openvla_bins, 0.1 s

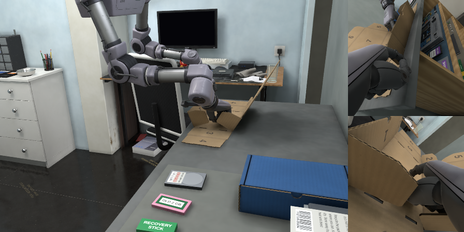R 176 43 1181, 27 89 38, 46 -46 76, 0, tips 33 78 95, 27 112 121, 5 40 64, -11 38 59, -27 36 54. L 176 -71 1511, 37 93 8, -4 -7 100, 0, tips 33 -78 95, 26 -110 121, 5 -40 64, -11 -38 59, -27 -36 54. Base. Camera 1297, -5 -94 -34

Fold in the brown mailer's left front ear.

128 128 128 128 128 128 0 128 128 128 128 127 128 128 128 128 128 128 128 128 128 128 128 128 128 128 128 128 0 128 128 128 128 128 128 128 128 128 128 128 128 128 128 128 128 128 128
